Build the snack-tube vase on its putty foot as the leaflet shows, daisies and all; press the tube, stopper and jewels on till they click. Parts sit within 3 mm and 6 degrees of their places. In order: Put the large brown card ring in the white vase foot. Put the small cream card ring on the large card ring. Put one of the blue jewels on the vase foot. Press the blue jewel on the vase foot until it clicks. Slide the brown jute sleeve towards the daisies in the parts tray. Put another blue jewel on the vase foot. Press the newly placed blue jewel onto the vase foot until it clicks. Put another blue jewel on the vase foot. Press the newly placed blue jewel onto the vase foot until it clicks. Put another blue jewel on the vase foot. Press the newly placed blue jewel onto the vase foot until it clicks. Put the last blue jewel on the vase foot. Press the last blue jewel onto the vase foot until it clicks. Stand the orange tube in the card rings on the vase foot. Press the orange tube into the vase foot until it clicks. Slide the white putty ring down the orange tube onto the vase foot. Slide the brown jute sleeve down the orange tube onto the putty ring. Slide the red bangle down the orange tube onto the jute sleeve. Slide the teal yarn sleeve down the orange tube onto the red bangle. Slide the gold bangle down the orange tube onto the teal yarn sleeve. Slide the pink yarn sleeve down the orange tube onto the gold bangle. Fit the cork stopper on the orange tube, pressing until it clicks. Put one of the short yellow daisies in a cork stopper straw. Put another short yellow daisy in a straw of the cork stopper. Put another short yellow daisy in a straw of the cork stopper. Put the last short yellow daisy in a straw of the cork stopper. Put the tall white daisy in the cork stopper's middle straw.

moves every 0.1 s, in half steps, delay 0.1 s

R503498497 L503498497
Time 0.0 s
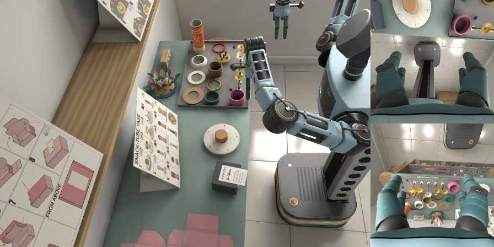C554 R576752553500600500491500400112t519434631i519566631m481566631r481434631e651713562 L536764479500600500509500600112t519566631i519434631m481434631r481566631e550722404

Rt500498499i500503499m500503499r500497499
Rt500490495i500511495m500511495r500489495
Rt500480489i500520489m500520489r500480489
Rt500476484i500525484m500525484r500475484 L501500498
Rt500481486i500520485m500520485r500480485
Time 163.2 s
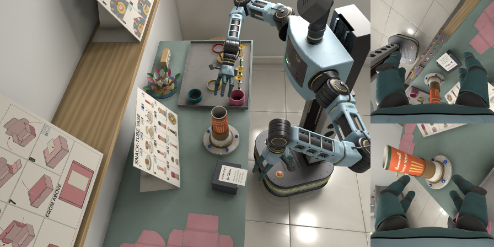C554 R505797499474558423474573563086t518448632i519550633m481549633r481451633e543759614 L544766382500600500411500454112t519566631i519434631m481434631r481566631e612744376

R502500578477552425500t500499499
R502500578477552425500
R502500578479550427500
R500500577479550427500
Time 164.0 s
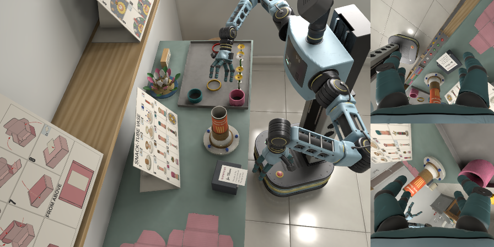C554 R505797525478558422570565529095t518444631i519556631m481555631r481445631e565749626 L544766382500600500411500454112t519566631i519434631m481434631r481566631e612744376

R500500577481550426500
R502500578481550426500e549482510
R502500578481550426500e546486508
R502498575483550428500e539488504
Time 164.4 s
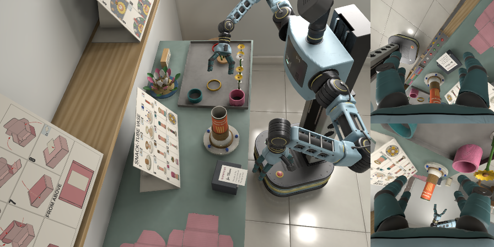C554 R505797538480559422595530498095t518444631i519556631m481555631r481445631e573745628 L544766382500600500411500454112t519566631i519434631m481434631r481566631e612744376

R502500575483550428500e534488503
R502500575484550426500
R503500576484550426500
R503500576484550426500
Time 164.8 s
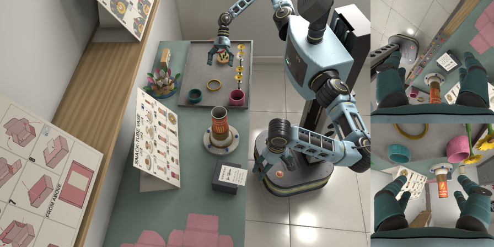C554 R505797551482559421594487468095t518444631i519556631m481555631r481445631e580743628 L544765382500600500411500454112t519566631i519434631m481434631r481566631e612744376

R500500577484550426500
R500500577484550426500
R502500575484550426500
R502500575487550426500
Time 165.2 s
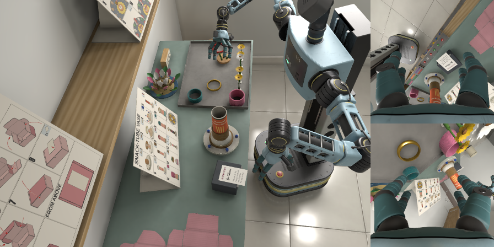C554 R505797564484559421566447447095t518444631i519556631m481555631r481445631e583740628 L544765382500600500411500454112t519566631i519434631m481434631r481566631e612744376

R502500575487550426500
R502500575487552426500
R502500575487552426500
R502500575487550426500e496494499
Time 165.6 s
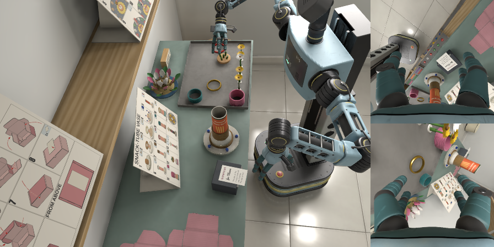C554 R505797576486559420520423439095t518444631i519556631m481555631r481445631e584738628 L544765382500600500411500454112t519566631i519434631m481434631r481566631e612744376

R502500575487550426500e490498499
R502502575490550426500e487500500
R502504575490550426500e484502500
R502506575490550426500
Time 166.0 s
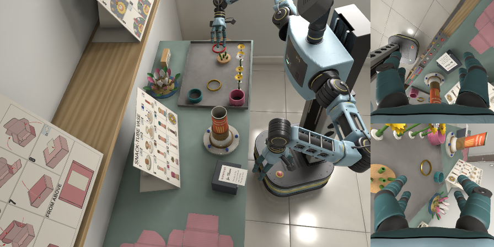C554 R505797589488559420468421447095t518444631i519556631m481555631r481445631e583737628 L544765382500600500411500454112t519566631i519434631m481434631r481566631e612744376

R502510575490552426500
R502514575490552426500
R502522575490550426500
R502534575491550424500
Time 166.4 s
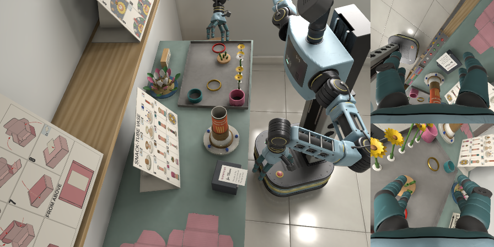C554 R505799602489559420424443468095t518444631i519556631m481555631r481445631e579738628 L544765382500600500411500454112t519566631i519434631m481434631r481566631e612744376

R502548575493550425500
R501574569493548431500
R502596559494542439500
R502602541497528458500
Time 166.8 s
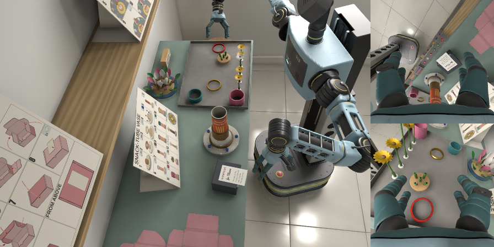C554 R505806615491558419402480496095t518444631i519556631m481555631r481445631e572743627 L544765382500600500411500454112t519566631i519434631m481434631r481566631e612744376

R503592524500516476500
R503560508
R504532501503502497500
hold
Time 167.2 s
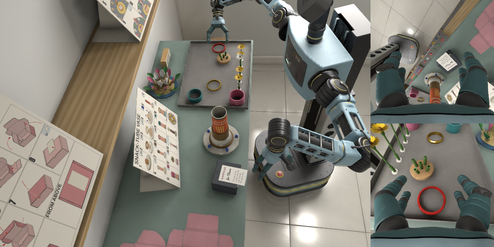C554 R505821620492558419400500509095t518444631i519556631m481555631r481445631e564753626 L544765382500600500411500454112t519566631i519434631m481434631r481566631e612744376

R501502498
hold
hold
R503524500
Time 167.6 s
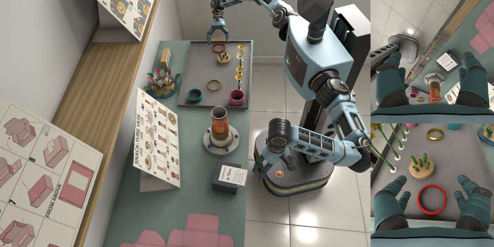C554 R505823620492559419400500509095t518444631i519556631m481555631r481445631e564754625 L544765382500600500411500454112t519566631i519434631m481434631r481566631e612744376

R503548500
R503558500
R501548498
R501530498
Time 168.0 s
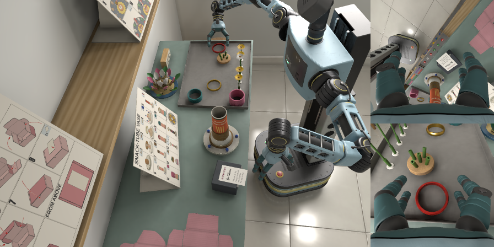C554 R505829620493558419400500509095t518444631i519556631m481555631r481445631e562758624 L544765382500600500411500454112t519566631i519434631m481434631r481566631e612744376

hold
hold
Rt500507500i500494500m500495500r500505500
Rt500513500i500488500m500489500r500511500
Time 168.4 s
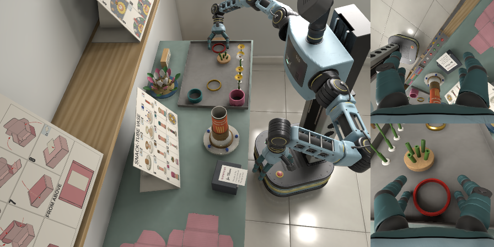C554 R505832620493558419400500509095t518444631i519556631m481556631r481445631e560761623 L544765382500600500411500454112t519566631i519434631m481434631r481566631e612744376

Ri500488500m500489500r500511500
Rt500505500i500495500m500489500r500511500
Rt500502500i500496500m500495500r500505500
Rt500501500i500499500m500499500r500502500
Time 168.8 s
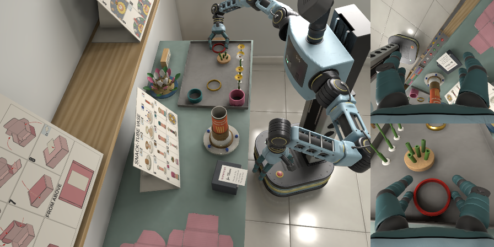C554 R505832620493559419400500509073t518456631i519545631m481548631r481451631e560761623 L544765382500600500411500454112t519566631i519434631m481434631r481566631e612744376

Rt500505500i500493500m500494501r500507501
Rt500509500i500488500m500488501r500513501
Rt500511499i500484499m500483500r500518500
Rt500497500i500503500m500495500r500507500
Rm500495500r500508500
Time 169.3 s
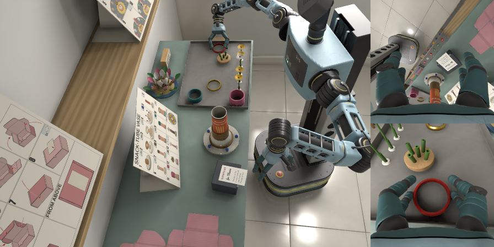C554 R505832620492559419400500509055t519464631i519535631m481547631r481452631e560761623 L544765382500600500411500454112t519566631i519434631m481434631r481566631e612744376

Rm500494499r500509500
Rm500493500r500510500
Rm500492500r500511500
Rm500491500r500512500
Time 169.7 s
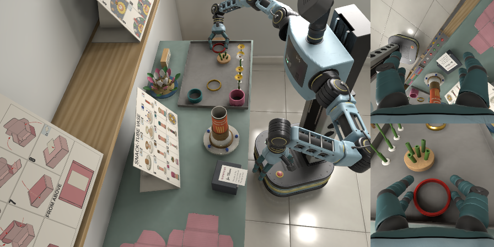C554 R505832620493559419400500509068t518458631i519542631m481547631r481452630e560761623 L544765382500600500411500454112t519566631i519434631m481434631r481566631e612744376

R502486501m500490500r500513500
R502460501m500489500r500514500
R501436498502500501500m500488500r500515500
R501426493502498504500m500487500
R494430476506490518500m500486500r500516500
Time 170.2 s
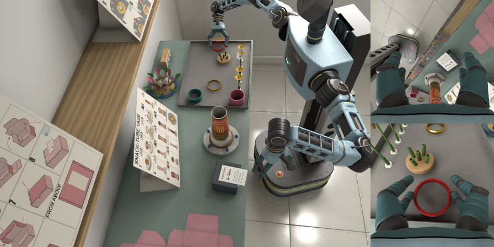C554 R505828620492559420400500509069t518458631i519542631m481547630r481453630e563757625 L544765383500600500411500454112t519566631i519434631m481434631r481566631e612744376

R484438454510480538500m500485500r500517500
R473448433514468557500m500484500r500518500
R468452417518460568500m500483500r500519500
R466456410521456573500m500482500
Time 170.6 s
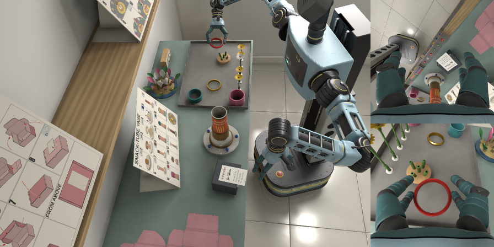C554 R503817614490562422402482499069t518458631i519542631m481547630r481453630e569747627 L544765382500600500411500454112t519566631i519434631m481434631r481566631e612744376

R464458406523454575500m500481500r500520500
R464462406526452575500m500480500r500521500e524482502
R463464405527450576500e517490501
R463464405529450574500m500479500r500522499e512500502
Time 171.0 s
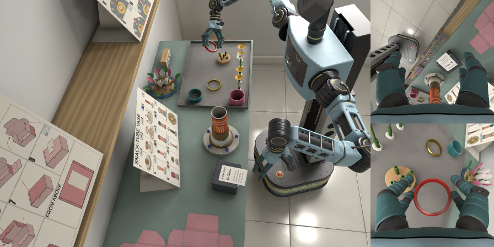C554 R496811599483566427421447470069t518458631i519542631m481547631r481453631e574741627 L544765382500600500411500454112t519566631i519434631m481434631r481566631e612744376

R463464405530448573500m500478500r500523499
R463464405531448571500m500477499r500524499
R463466405534448571500m500476499
R467466403537448568500m500475499r500525498
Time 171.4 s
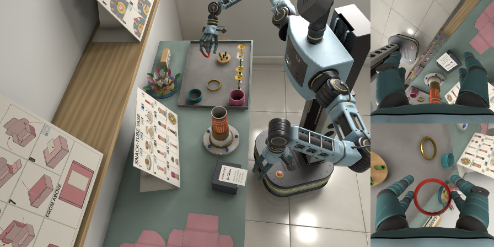C554 R490805583475570433461429441069t518458631i519542631m481547631r481453631e575741628 L544765382500600500411500454112t519566631i519434631m481434631r481566631e612744376

R468464405537448568500r500526498
R474464404538448567500m500474498
R475466405539446565500m500473498r500527497
R481466405542446562500m500472498r500528497
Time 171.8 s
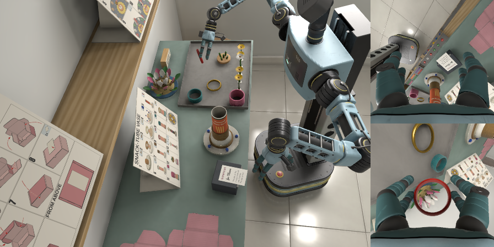C554 R484800567467572439510439422069t518458631i519543631m481547631r481453631e572743627 L544765382500600500411500454112t519566631i519434631m481434631r481566631e612744376

R483466406543446560500m500472497
R485466406544446559500m500471497r500529496
R488466406544446559500m500470497r500530496
R492466404547446559500
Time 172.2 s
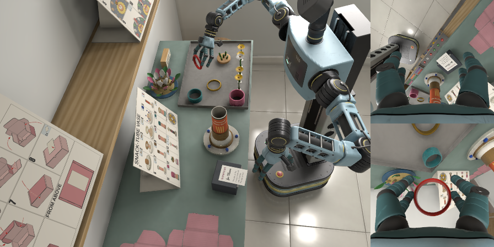C554 R480795552460574446553470420069t518458631i519543631m481547631r481454631e564748626 L544765382500600500411500454112t519566631i519434631m481434631r481566631e612744376

R497464405549448557500m500469496r500531495
R500466405551448554500m500468496r500532495
R502466405552446553500m500467496
R505466405554446551500m500467495r500533494e416532441
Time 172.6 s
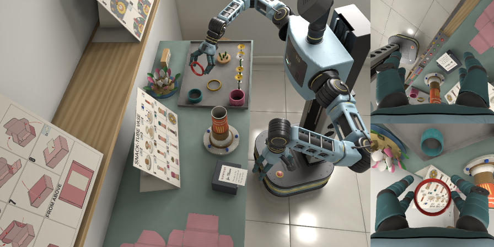C554 R479790536452574453579512440069t518458631i519543631m481547631r481454631e553755621 L544765382500600500411500454112t519566631i519434631m481434631r481566631e612744376

R511466404555446550500m500466495r500534494e417522437
R515466405558448549500m500465494
R519466403559448548500r500535494
R522466403560448546500m500464494
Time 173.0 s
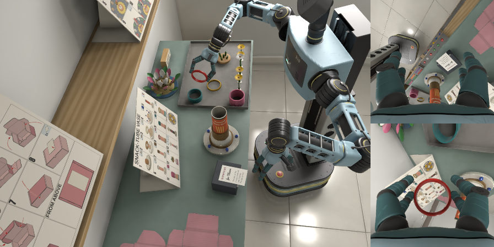C554 R479784520445573460583550477069t518458631i519543631m481547631r481454631e539760610 L544765382500600500411500454112t519566631i519434631m481434631r481566631e612744376

R525468403560448543500r500536493
R529468404561448542500m500463493r500537493
R532468404563448540500m500462493
R532466404566448540500r500538493
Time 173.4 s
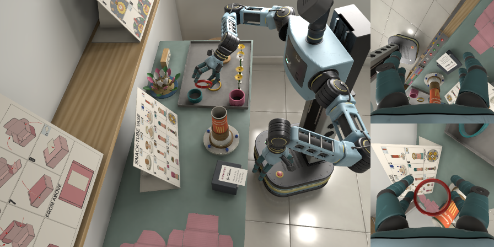C554 R483778501436570468564571528069t518458631i519543631m481546631r481454631e523758590 L544766382500600500411500454112t519566631i519434631m481434631r481566631e612744376

R534468405568450537500m500461492
R534468405570450536500r500539492
R534470405570450536500e475432381 Le498500499
R534470405569452533500m500460492r500540492
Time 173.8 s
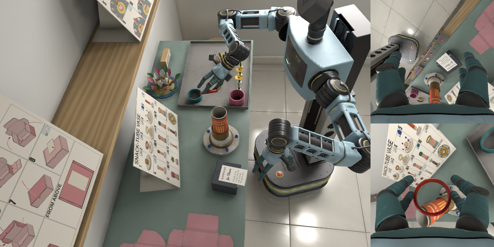C554 R488774487431568475539564566069t518458631i519543631m481546631r481454631e517752575 L544766382500600500411500454112t519566631i519434631m481434631r481566631e612744376

R535474406571452531500
R535478406572454530500m500459492r500541492
R534486408573454528500
R529498420564462523500r500542492
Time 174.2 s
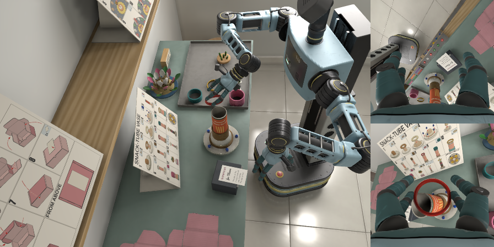C554 R493769470425563482506534594069t518458631i519543631m481546631r481454631e516740554 L544766382500600500411500454112t519566631i519434631m481434631r481566631e612744376

R523516439548470517500m500458491
R516522463529480512500r500543491
R509516484
R504508495504496501500m500457491r500544491
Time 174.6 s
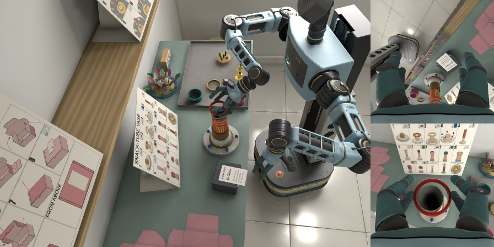C554 R497771459420559487486502599069t518458631i519543631m481546631r481454631e520735540 L544766382500600500411500454112t519566631i519434631m481434631r481566631e612744376

hold
hold
Rm500456491r500545491
hold
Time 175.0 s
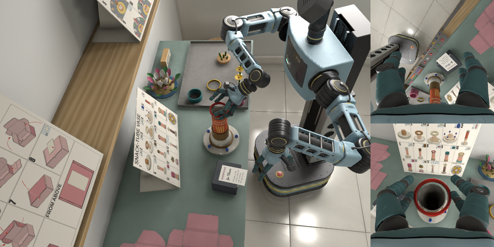C554 R497772458420559487484499599069t518458631i519543631m481546631r481454631e520735539 L544766382500600500411500454112t519566631i519434631m481434631r481566631e612744376

R500506503
R500514503
R500520503
R502524501
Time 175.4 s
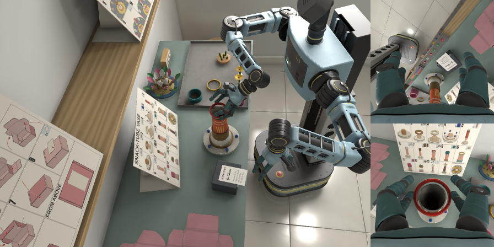C554 R497773458420559487484500599069t518458631i519543631m481546631r481454631e520735539 L544766382500600500411500454112t519566631i519434631m481434631r481566631e612744376

R502532501
R503540503
R502558504
R502574504
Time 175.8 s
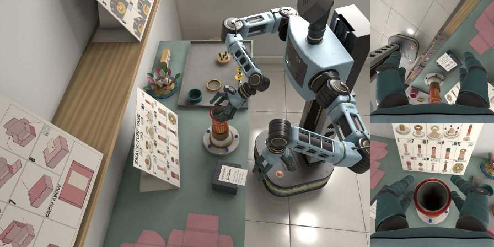C554 R497778458420559487484500599069t518458631i519543631m481546631r481454631e520738538 L544766382500600500411500454112t519566631i519434631m481434631r481566631e612744376

R500584503
R502588501
R502586501
R503580503
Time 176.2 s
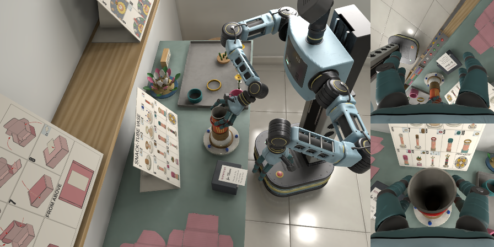C554 R497791458420559487484500599069t518458631i519543631m481546631r481454631e520744537 L544766382500600500411500454112t519566631i519434631m481434631r481566631e612744376

R503564503
R503544503
hold
R503508503
